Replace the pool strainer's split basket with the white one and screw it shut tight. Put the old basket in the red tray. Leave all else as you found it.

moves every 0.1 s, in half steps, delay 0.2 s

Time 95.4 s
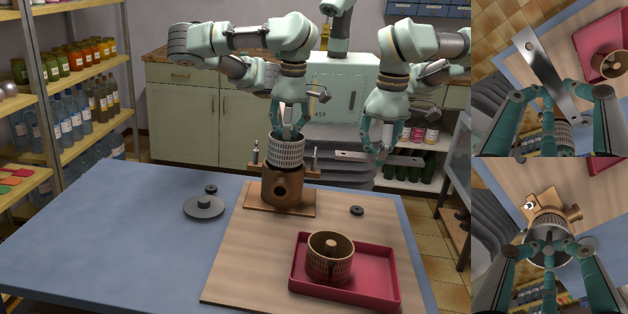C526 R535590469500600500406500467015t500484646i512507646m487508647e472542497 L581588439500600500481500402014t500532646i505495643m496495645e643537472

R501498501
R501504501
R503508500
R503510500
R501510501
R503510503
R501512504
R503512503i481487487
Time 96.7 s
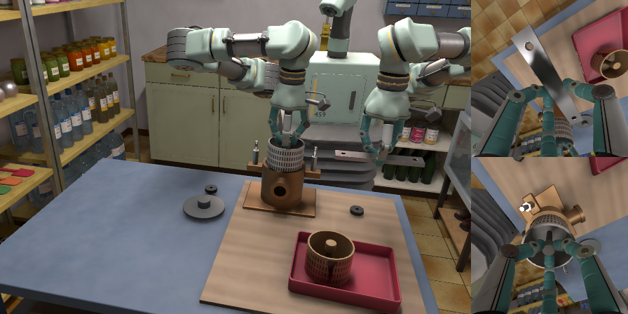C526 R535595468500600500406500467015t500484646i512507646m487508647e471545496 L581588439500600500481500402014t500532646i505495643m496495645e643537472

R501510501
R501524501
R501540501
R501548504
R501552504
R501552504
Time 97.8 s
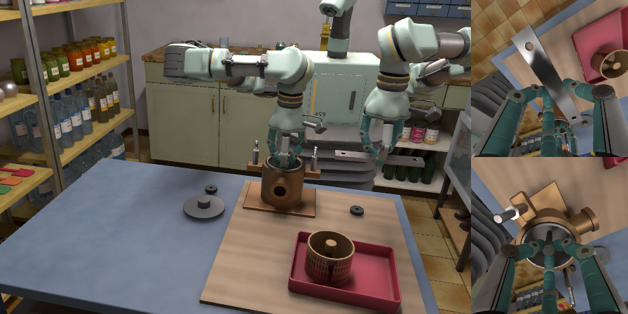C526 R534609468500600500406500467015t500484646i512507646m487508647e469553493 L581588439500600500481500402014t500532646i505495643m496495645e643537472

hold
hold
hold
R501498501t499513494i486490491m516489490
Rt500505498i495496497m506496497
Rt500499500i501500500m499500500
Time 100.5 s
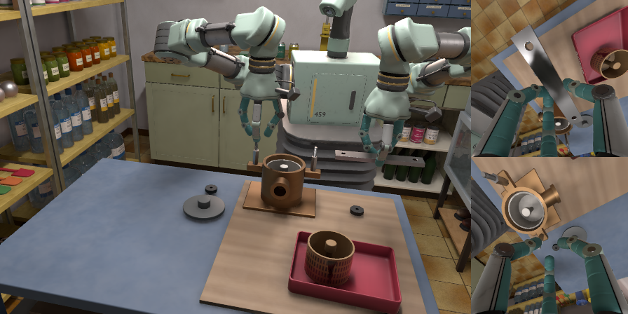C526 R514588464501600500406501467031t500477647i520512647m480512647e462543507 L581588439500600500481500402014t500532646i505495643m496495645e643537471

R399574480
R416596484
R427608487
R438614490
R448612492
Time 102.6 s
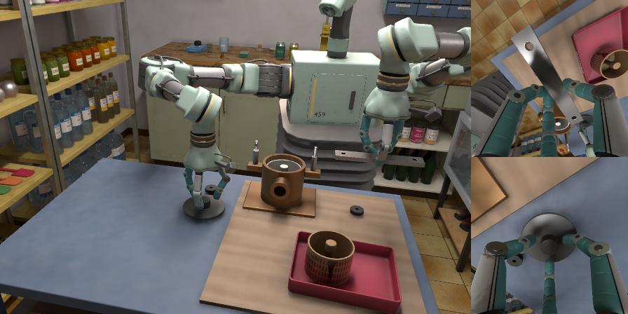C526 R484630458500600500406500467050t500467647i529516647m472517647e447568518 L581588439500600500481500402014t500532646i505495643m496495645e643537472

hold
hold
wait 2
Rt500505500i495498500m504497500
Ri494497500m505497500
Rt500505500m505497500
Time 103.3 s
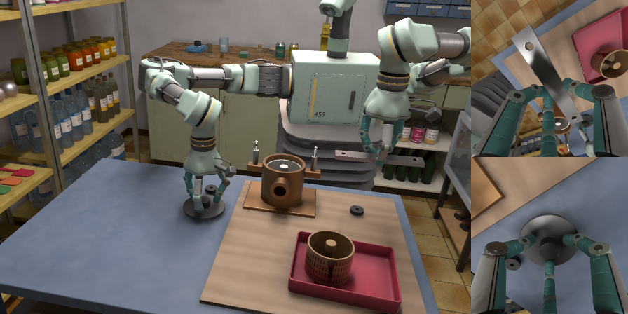C526 R484632457500600500406500467050t500467647i529516647m472517647e447568518 L581588439500600500481500402014t500532646i505495643m496495645e643537472

Rt500505500i494497500m505497500
Rt500505500i494497500m505497500
Rt500505500i494497500m505497500
Rt500505500i494497500m505497500
Rt500501499i498498499m502499499
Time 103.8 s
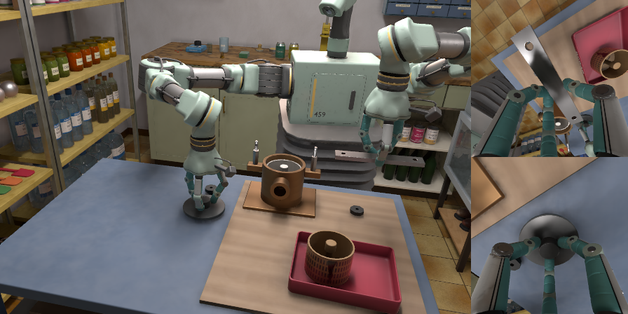C526 R484632457500600500406500467032t500476647i520512647m479512647e447568518 L581588439500600500481500402014t500532646i505495643m496495645e643537472

Rt500512495i485490492m515491492
Rt500522489i472483481m528484482
R503492503t500530483i464479472m535480473
R504474502i465480472
R506448503
R518414505t500523488i471483480m528483481
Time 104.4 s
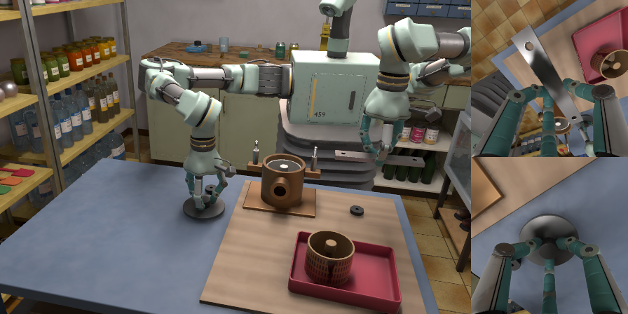C526 R484632457500600500406500467026t500478646i517510647m482510646e447568518 L581588439500600500481500402014t500532646i505495643m496495645e643537472

R531384509t500520490i475484483m525485484
R544364511t500523488i472482480m528483481
R551354513t500526486i469481476m531482477
R553354513t500528484i466479473m534480474
R558354514
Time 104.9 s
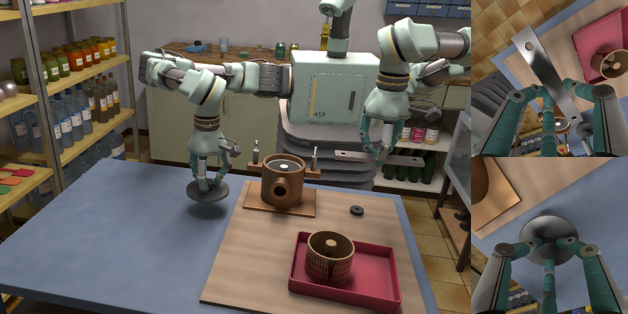C526 R488614458500600500406500467026t500478646i517510647m482510646e449559517 L581588439500600500481500402014t500532646i505495643m496495645e643537472

R570366519
R587380522m533480474
R611412527
R629444529
R642472533
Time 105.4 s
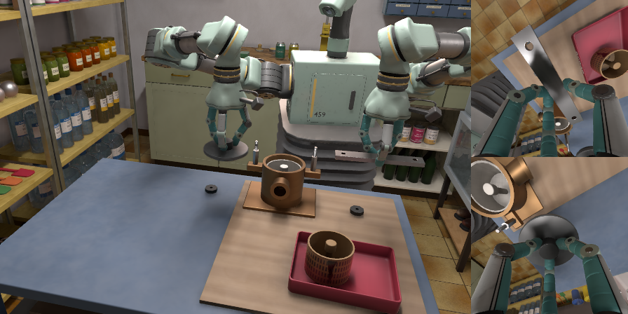C526 R499590461500600500406500467025t500478646i517510647m482510646e455547514 L581588439500600500481500402014t500532646i505495643m496495645e643537472

R645490534
R634510530
R614530527
R577548520
R542558512
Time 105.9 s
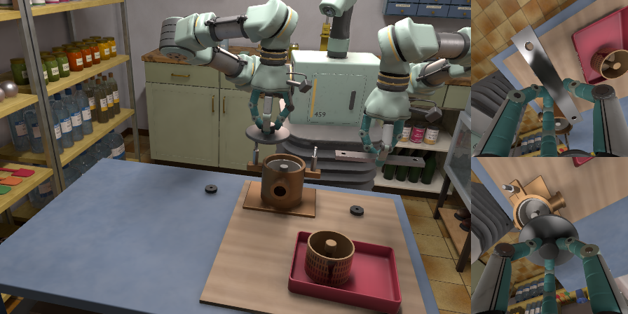C526 R527584467499600500406499467025t500478646i517510647m482510646e470541500 L581588439500600500481500402014t500532646i505495643m496495645e643537471

R514558506
R503554503
R500550503
R503546503
R503544503
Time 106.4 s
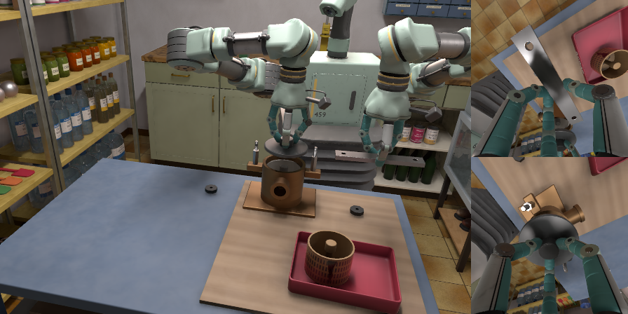C526 R534594468500600500406500467025t500478646i517510647m482510646e471546495 L581588439500600500481500402014t500532646i505495643m496495645e643537471

R503538503
R500526503
hold
hold
R503498503
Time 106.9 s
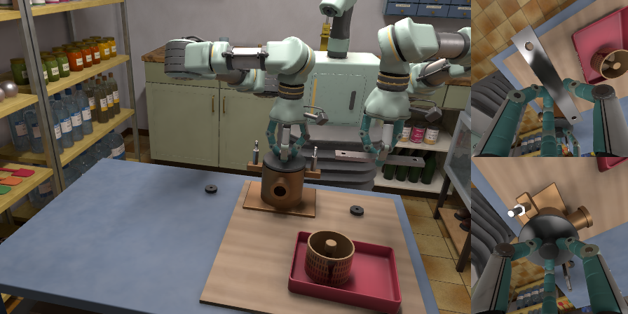C526 R534603468500600500406500467025t500478646i517510647m482510646e470551494 L581588439500600500481500402014t500532646i505495643m496495645e643537472

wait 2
R503500503t500515493i481488489m518488490
Rt500500501i499500500m501500500
Rt500499500i501501500m499501500
R501498501t500498500i502501500m498501500
R501482501t500497499i502501499m498501499
R500460503t500492500i508505500m493504500 L498494504
R490430507500502500500t500490500i510505500m491505500 L487494512
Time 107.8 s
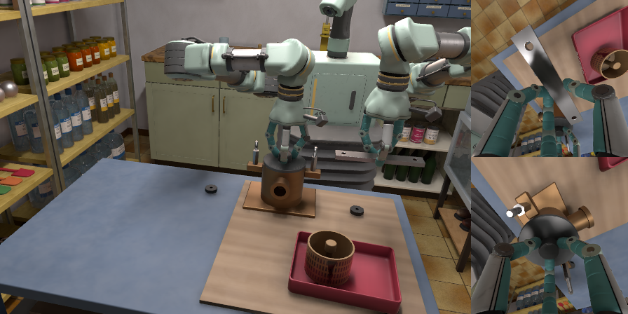C526 R534604468500600500406500467031t500475646i519512647m480512647e470552494 L581588439500600500481500402014t500532646i505495643m496495645e643537471

R474412511500504500500t500495500i507504500m493504500 L472494526
R439416520500508500500 L448496544
R406436529500510500500i501500500 L425496560
R379460535500514500500 L405498571
R367480538500516500500 L396498577
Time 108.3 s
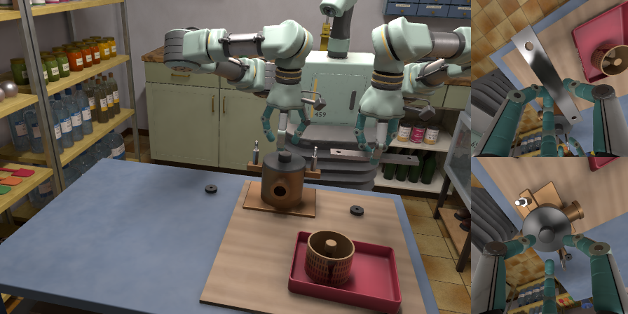C526 R531592469500600500405500469050t500467646i528517647m472516646e468545498 L578588442500600500482500402014t500532646i505495643m496495645e641537471

R368506535499516501500 L395498578
R377532534499516501500 L395498578
R397566528500516503500 L398498578
R419592525501516501500 L398498578
R433612519501516501500 L399498577
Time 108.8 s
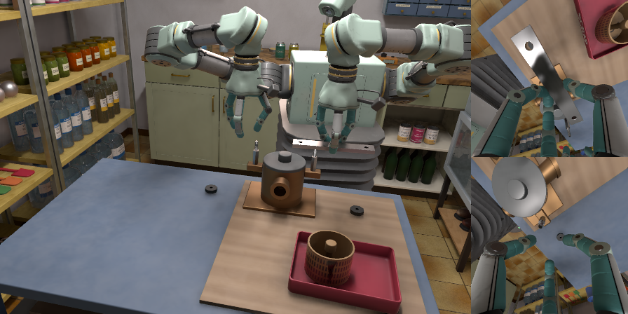C526 R506590475501600499402500478050t500467646i528516647m471517646e453548518 L557589456501600500481500402014t500532646i505495643m496495645e626536472

R442622517500516500500 L405498574
R449624516500516500500 L429508556
R454620516499514501500 L458518537
R470602512 L485518517
R487576507
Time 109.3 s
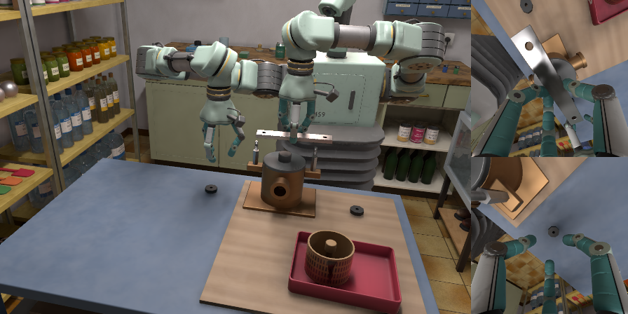C526 R491611479500600500401500489050t500467646i529516647m471517646e443563529 L538589470501600500481500402014t500532646i505495643m496495645e607536477

R498546504500502500500
hold
hold
hold
hold
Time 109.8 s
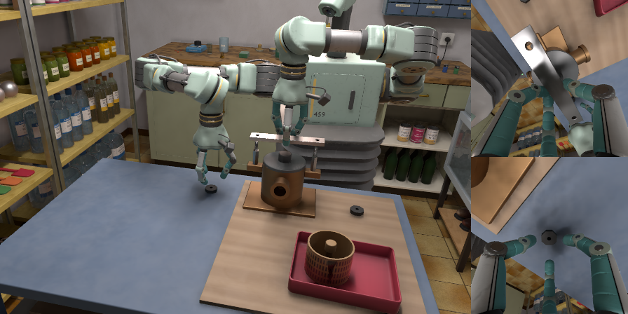C526 R487626480500600500400500493050t500467646i529516647m471517646e441570533 L536592472500600500482500402014t500532646i505495643m496495645e606538477

hold
L503496503
hold
R503494500
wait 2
R501496501
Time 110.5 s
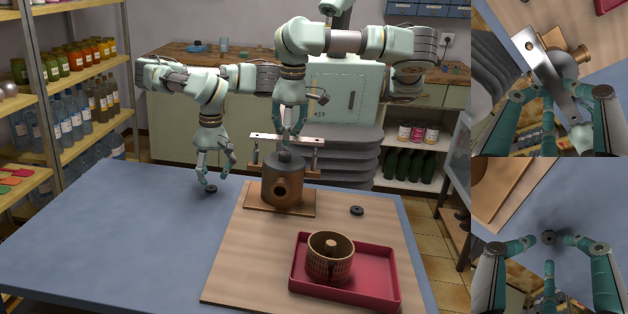C526 R487626480500600500400500494050t500467646i529516647m471517646e441570533 L535592472500600500482500402014t500532646i505495643m496495645e605538477

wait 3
L503498500
L503500500499502501500
L503506500
L503508500
L503510503
L503510503500500500500
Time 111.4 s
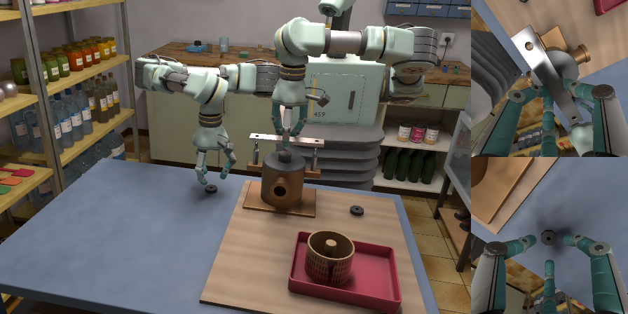C526 R487626480500600500400500494050t500467646i529516647m471517646e441570533 L535593472500600500481500402014t500532646i505495643m496495645e606539476

L503512503
L503512503
L503512503
L503510503
L504510502
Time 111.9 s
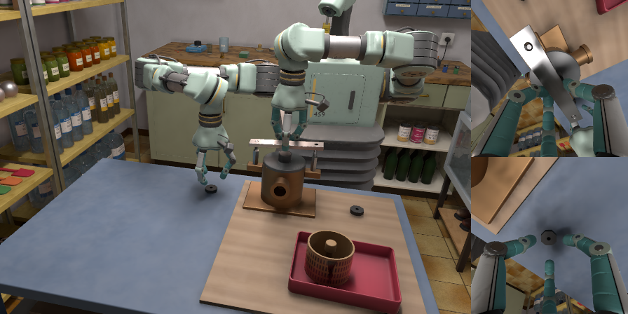C526 R487626480500600500400500494050t500467646i529516647m471517646e441570533 L535596471500600500481500402014t500532646i505495643m495495645e606541475

L504510502
L504510502
L503506503
hold
hold
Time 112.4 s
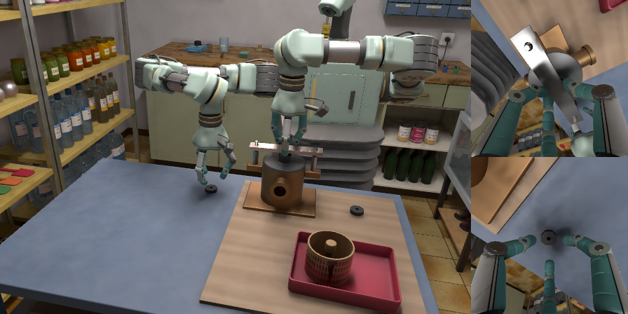C526 R487626480500600500400500494050t500467646i529516647m471517646e441570533 L535599471500600500481500402014t500532646i505495643m496495645e606542474

L503500503t500475490i475516479m527518476
Lt500491497i491506494m510507493
Lt500501500i501500500m499500500
Lt500501500i501499500m498499500
L501500501t500502500i502498500m497498500
Lt500503499i503498499m497498500
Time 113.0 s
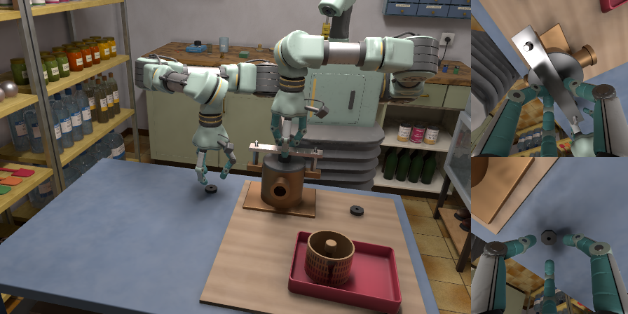C526 R487626480500600500400500494050t500467646i529516647m471517646e441570533 L535600472500600500481500402018t500535646i507494644m494495645e606543474

Lt500512500i519490501m479489501
Lt500513500i523488502m467483501
Lt500508501i520490502m474487501
Lt500500501m488495500
Lt500496500m499500500
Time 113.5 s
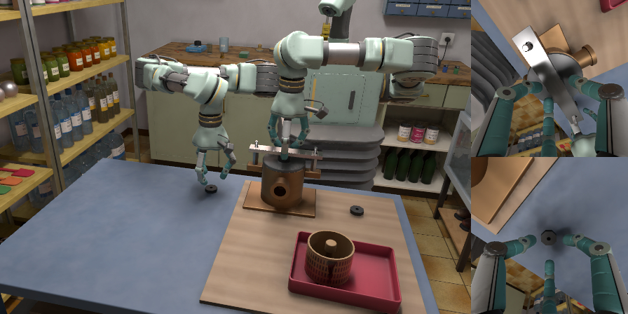C526 R487626480500600500400500494050t500467646i529516647m471517646e441570533 L535600471500600500481500402057t500547646i526484646m472482646e606543474

Lt500494500m501501501
Lt500493500i502500501
hold
Li501500500
hold
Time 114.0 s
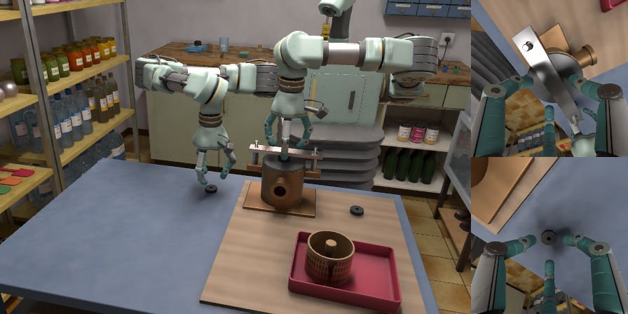C526 R487626480500600500400500494050t500467646i529516647m471517646e441570533 L535600471500600500481500402062t500540647i533481647m466480647e606543474

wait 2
L503496503
L503482503
L504466502
L517448498500496500500
L533442491500490500500
L567448478500480500500
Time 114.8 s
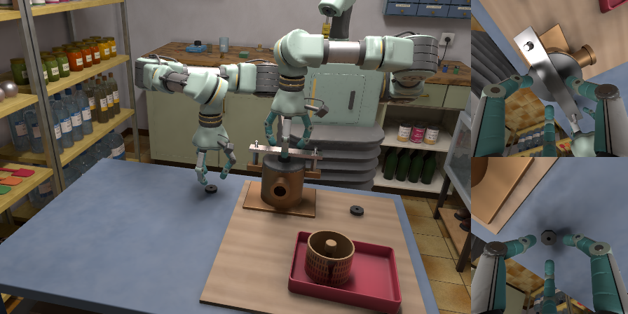C526 R487626480500600500400500494050t500467646i529516647m471517646e441570533 L535598471500600500481500402061t500539647i534481646m466480647e606542475

L596462467500472500500e587488481
L620474458500466500500
L628482455500464500500
L631484455500462500500
L630488457500462500500
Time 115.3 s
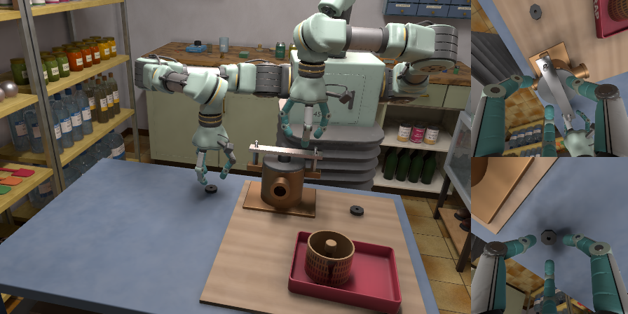C526 R487626480500600500400500494050t500467646i529516647m471517646e441570533 L548590467500600500493500400061t500539647i534481646m466480647e618537473

L628496458500460500500
L621512459500460500500
L598546467500458500500
L569580476501458499500
L537610490501458499500
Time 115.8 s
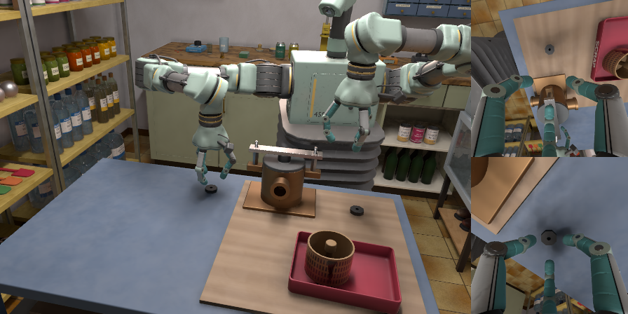C526 R487626480500600500400500494050t500467646i529516647m471517646e441570533 L573588458499600500520500402061t500539647i534481646m466480647e642537471

L516624496500460500500
L504630502500462500500
L503626503500466500500
L501604504500476500500
L503578503
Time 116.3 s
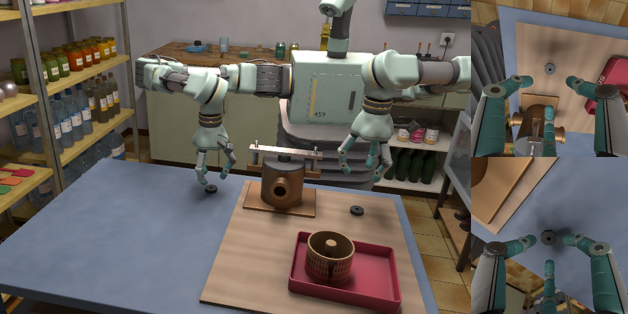C526 R487626480500600500400500494050t500467646i529516647m471517646e441571533 L581611454500600500549500413061t500539647i534481646m466480647e651555465

L503544503
hold
hold
hold
L501498501
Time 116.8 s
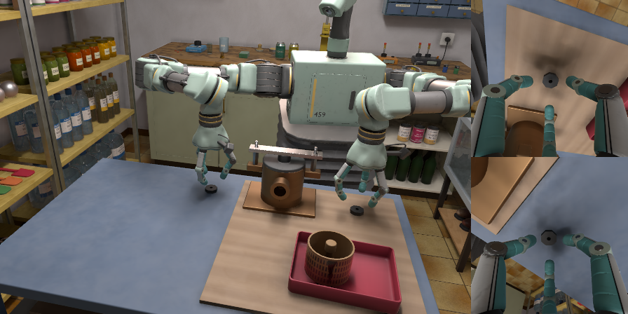C526 R487626480500600500400500494050t500467646i529516647m471517646e441571533 L581624454500600500555500417061t500539647i534481646m466480647e651561464

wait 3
R504514502i499500499 L501512501t500496500i496502500m504502500
R504528502t500504499i494497498m505497499 L503528500t500495500m505503500
R504542502t500501500i499500500m501499500 L503540500t500495500i496502500m505503500
R503544500t500504499i494496499m506496499 L504544499t500499500i499500500m501501500
R503542500t500499501i502501501m499500501 L503542500t500493498i491505498m509505497
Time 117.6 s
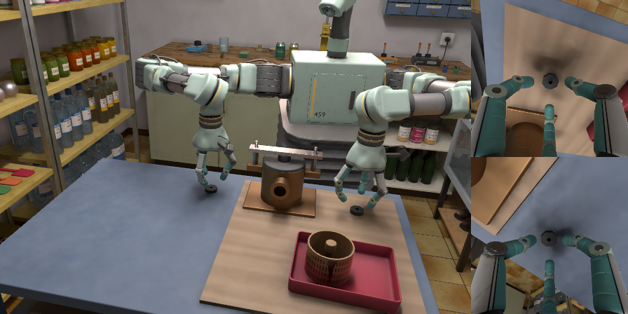C526 R487628480500600500400500494047t500468646i527516646m472516646e441571533 L581626454500600500555500417055t500535647i531482646m469482647e651563463

R501536501 L503536500t500498500i497501500m502501500
R503524503 L501524501t500494499i493504499m508504498
Rm499501500 Lt500502501i502499501m498499501
hold
hold
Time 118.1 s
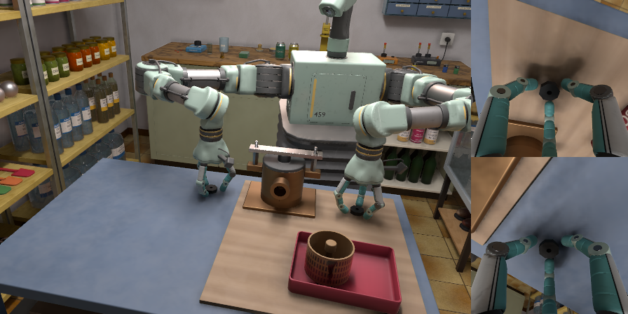C526 R487636480500600500400500494046t500469647i527515646m473515647e441574532 L581634454500600500555500417042t500529646i525485646m475485646e651568462

R501500501 Lm497499501
Rm499500500 Li502499501m497499501
Rt500505500i496497500m503498500 Lt500496500i497502500m503502500
hold
Rt500505500m504498500 Lt500495500i496502500m504502500
Rt500505500i496498500m504498500 Lt500495500i496502500m504502500
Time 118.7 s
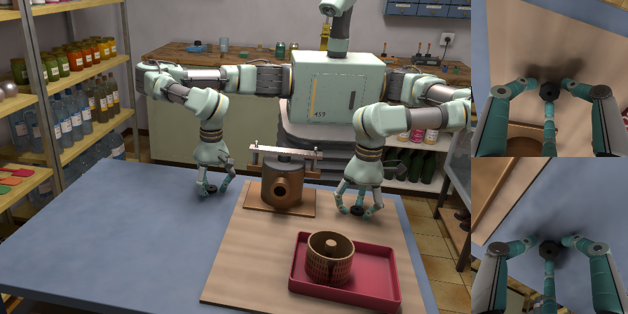C526 R487636480500600500400500494043t500471647i525515646m474515646e441574532 L581634454500600500555500417042t500529647i526485646m475485646e651568462

Rt500505500i496498500 Lt500495500i496502500m504502500
Rt500505500i496498500m503498500 Lt500495500i496502500m504502500
Rt500505500i496498500m504498500 Lt500494500i496502500m504502500
Rt500501500i496498500m499500500 L501500504500500500500t500494500i500501500m499500500
Rt500504498i496497498m504497498 Lt500495498i495503498m504503498
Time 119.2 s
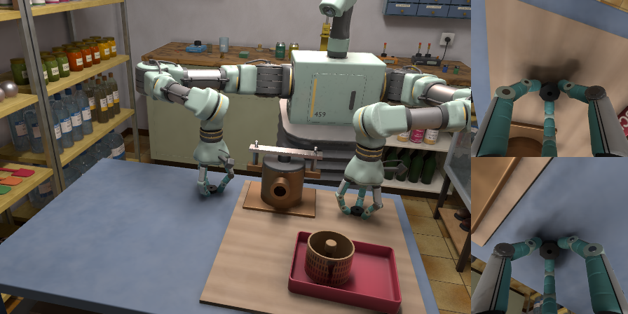C526 R488636480500600500400500493031t500477647i520512647m479513646e441574532 L581634454500600500555500417031t500524647i521488647m480488647e651568462

Rt500512495i486492493m515491493 Lt500487494i485509493m515509493
Rt500520490i478487486m524486486 Lt500480490i476514486m524514486
Rt500522489i475486484m526485484 Lt500478489i474515484m526515484
R503488503i476487485 L501488504
R503468503t500520490 L501470504
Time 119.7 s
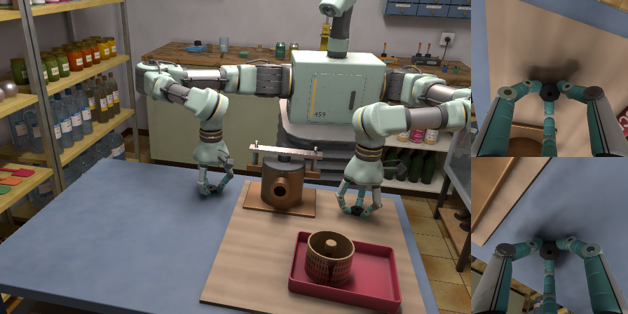C526 R487637480500600500400500494027t500480646i518510645m480512646e441574532 L581634454500600500556500417027t500522647i518489646m482489646e651568462

R513436499499494501500 L491440505500496500500t500479489
R528404495499488501500e513454473 L476408512500494500500
R544380491499482501500 L461386517500490500500
R554368487500480500500 L450372523500488500500
R557362487500478500500 L447368523500488500500
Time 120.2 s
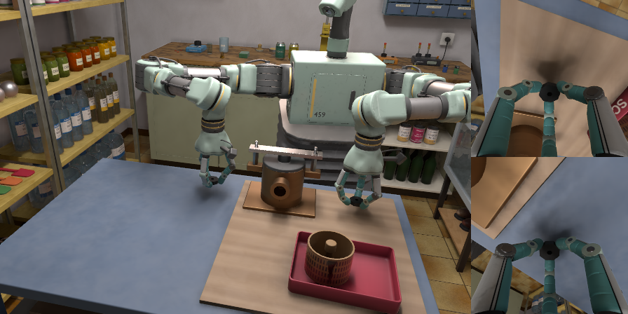C526 R490625479500600499401500489026t500480646i518510645m480512646e442569530 L578623455500600500558500418026t500521646i518488646m482489646e648561463

R558362486501478501500 L446366524500488500500
R560360487501478501500 L444368525500488500500
R561362486501478501500 L443368527500486500500
R575380484500476500500 L430388531500486500500
R594412477500476500500i476488486m525484485 L411418537499486501500
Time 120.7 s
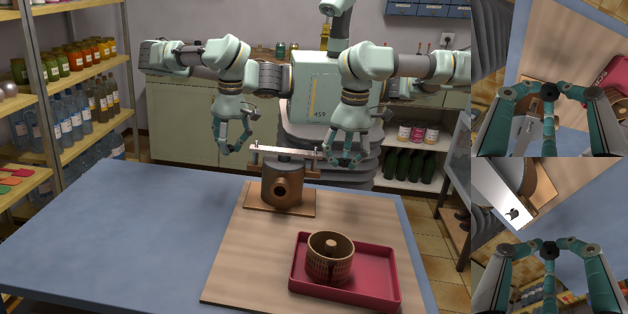C526 R500601476499600500403499476026t500480646i518510645m480512646e447557522 L568600459500600500564500423026t500521646i518488646m482489646e639547467

R594456477500480500500 L414464537499490501500
R571502482500486500500 L436504528
R540524493 L468524516501496501500
L490524507
R507510502
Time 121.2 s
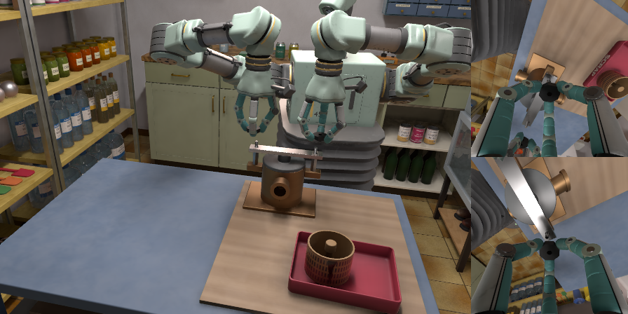C526 R515589472499600500407499463026t500480646i517510645m480512646e459545510 L553589465500600500569499428026t500521646i518488646m482489646e623538472

hold
hold
hold
hold
hold
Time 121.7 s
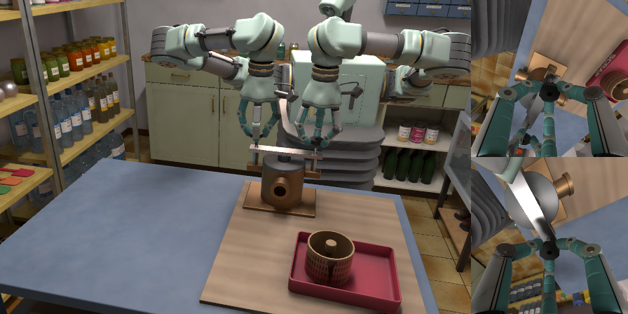C526 R516591472500600500407499462026t500480646i517510645m480512646e459546509 L553591465500600500570500428026t500521646i518488646m482489646e622540471

Ri476489486m526484484
R501498504 Li476516484m524516485
L503498500
hold
R501498501
hold
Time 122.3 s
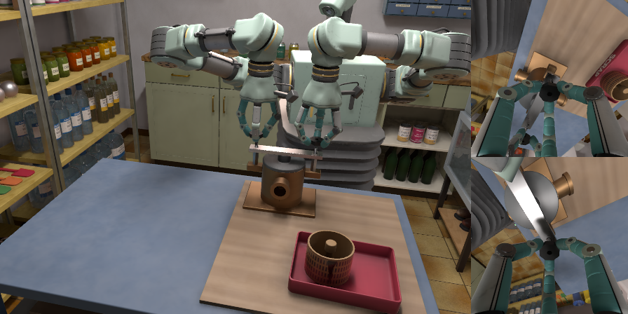C526 R516591472500600500407500462026t500480646i517510645m480512646e459547509 L553591465500600500570500428026t500521646i518489646m482489646e622540471

hold
R503498503
hold
R506500503
R507500502 L503500506
R508502500 L503502506
R508504500 L503504506
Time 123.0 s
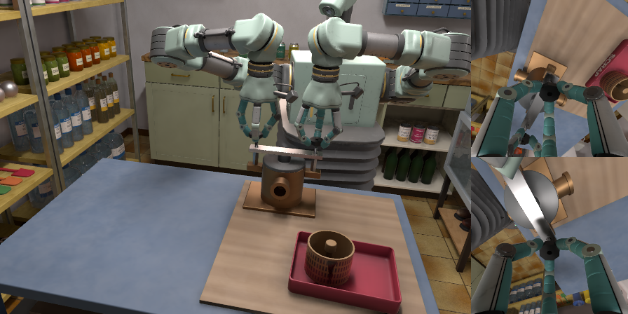C526 R516592472500600500407500462026t500480646i517510645m480512646e459547509 L553591464500600500570500428026t500521646i518489646m482489646e622540471

R507506502 L503508503
R504510502 L503510503
R503510503 L503512503
R501512501 L503512503
R503512503 L503514503
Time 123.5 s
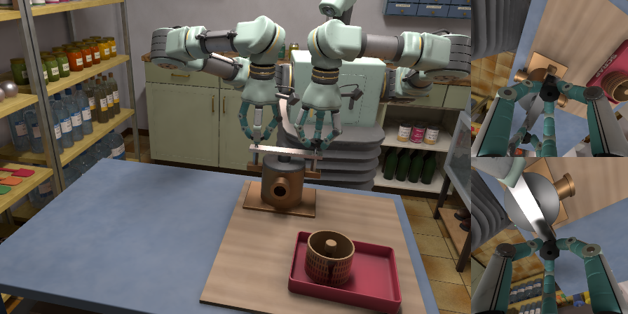C526 R517593472500600500407499462026t500480646i517510645m480512646e459548508 L553593465500600500570500428026t500521646i518489646m482489646e622541470

R501516501 L501514501
R501496501 L501494501
hold
hold
hold
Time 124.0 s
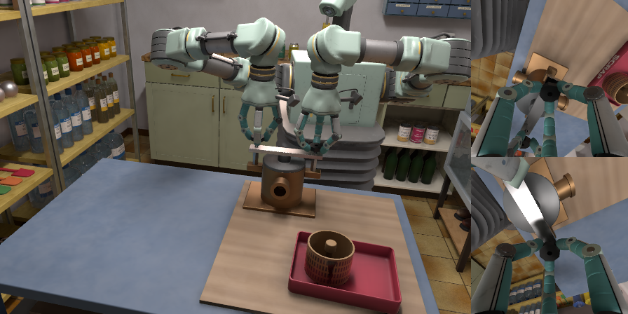C526 R517594471500600499407499462026t500480646i517510645m480512645e459548508 L553596465500600500570500428026t500521646i518489646m481489646e622543470

hold
hold
hold
R500500503
L503500503
